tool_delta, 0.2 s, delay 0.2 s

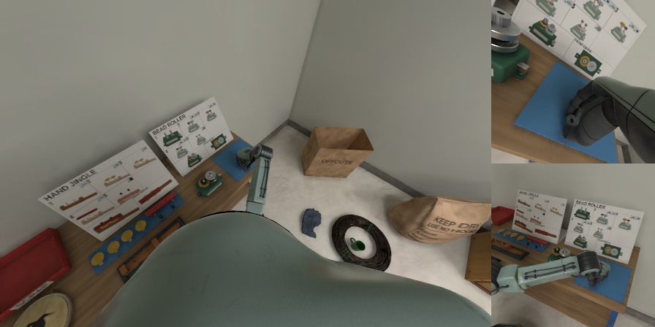R -9 822 548, 0 100 0, -62 0 78, 22, tips 19 34 149, 31 77 150, 8 75 150, -13 48 80. Camera 842, 0 82 57, 100 0 0

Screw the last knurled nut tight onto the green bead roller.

R500500501500500500497t500500499i500494500m500500499r500500500
